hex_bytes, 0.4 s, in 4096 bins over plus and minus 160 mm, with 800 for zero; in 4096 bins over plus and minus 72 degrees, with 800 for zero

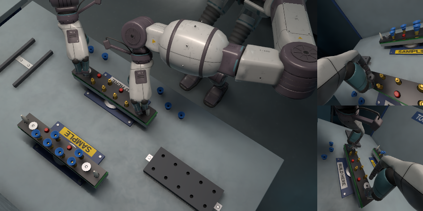R -234 925 617, 0 100 0, 13 0 -99, 19, tips 21 31 153, 23 85 155, 8 55 93. L -48 952 486, 0 100 -1, -14 1 99, 8, tips 22 -39 153, 24 -80 155, 9 -56 79. Base. Camera 1058, 2 89 45, 100 -2 0

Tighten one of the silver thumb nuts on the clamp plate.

7ED7FD8FC8027F07E9D62800800800800800800800800800800800800800800800FFF800800800800800800800800800800800800
